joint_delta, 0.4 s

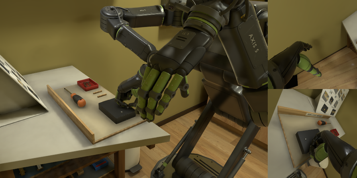R joints 90 19 -111 115 -120 103 -32, 412 -99 35, 0 -1 -100, 65 -76 0, 0, tips 18 37 106, 20 55 108, 7 45 63, -10 43 56, -22 42 51. L joints 63 23 -18 99 31 -115 23, 558 227 263, 0 0 -100, -100 0 0, 96, tips 15 12 123, 21 -106 124, 4 -106 125, -13 -107 122, -28 -104 102. Torso joints 401. Base. Camera 833 483 470, -55 -71 -44, -80 60 2

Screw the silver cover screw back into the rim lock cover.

R543559438581379367319504t500496501i500504500m500500500r500500500l500500500 L502499500499500499500500 B500500500
